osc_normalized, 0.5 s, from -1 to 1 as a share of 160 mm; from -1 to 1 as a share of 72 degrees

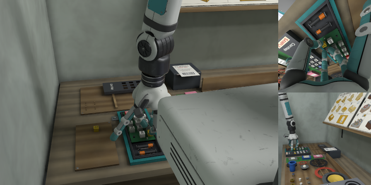R 442 136 868, 10 0 -99, 100 0 10, 21, tips 0 -19 146, 112 -36 130, 11 15 146, -11 15 147, -111 -36 131. Base. Camera -133 320 1289, 86 -23 -46, -25 -97 0

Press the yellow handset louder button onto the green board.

[0.075, 0.001, 0.011, 0.001, 0.007, 0.000, 0.73, 0.000, 0.000, 0.000, 0.000, 0.000, 0.000, 0.000, 0.000, 0.000, -0.001, 0.009, 0.000, 0.006, 0.004, 0.000, 0.000, 0.000, 0.000]
